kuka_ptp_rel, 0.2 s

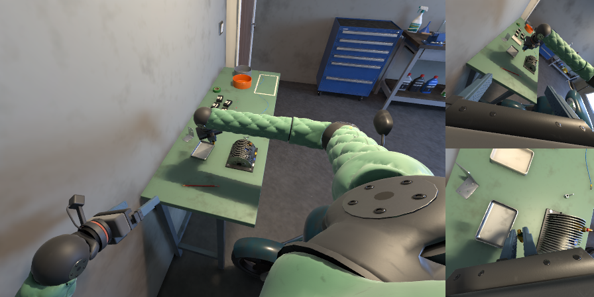R joints 42 55 -55 98 39 -86 -122, 793 -479 108, 25 -33 -91, -38 -90 22, 14. L joints 11 28 -40 140 31 -61 -148, 524 -52 281, 48 -76 -43, -64 -64 43, 110. Torso joints 885. Camera 128 -52 798, 58 -43 -69, -59 -81 0

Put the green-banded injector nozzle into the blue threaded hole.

R: PTP_REL {A1 -3.13, A2 4.01, A3 0.23, A4 5.25, A5 -7.14, A6 2.60, A7 7.53}
R: GRIP(0.0)
L: PTP_REL {A1 0.01, A2 0.03, A3 0.03, A4 -0.03, A5 0.06, A6 0.05, A7 -0.01}
